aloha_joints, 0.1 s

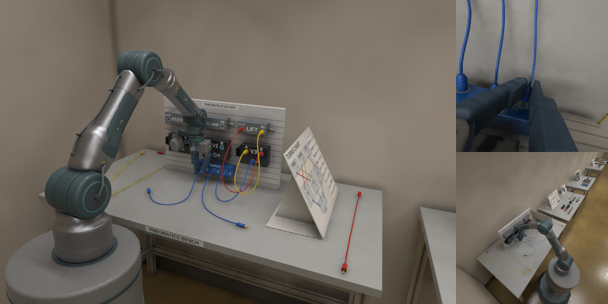R joints 0 35 94 0 44 -4, 643 6 54, 11 1 -99, -7 100 0, 11. Torso joints 75. Base. Camera -523 -722 593, 85 43 -31, 46 -89 3
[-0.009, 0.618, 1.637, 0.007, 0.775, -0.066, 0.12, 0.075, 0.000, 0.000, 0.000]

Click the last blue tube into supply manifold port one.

[-0.009, 0.615, 1.641, 0.008, 0.764, -0.067, 0.08, 0.075, 0.000, 0.000, 0.000]
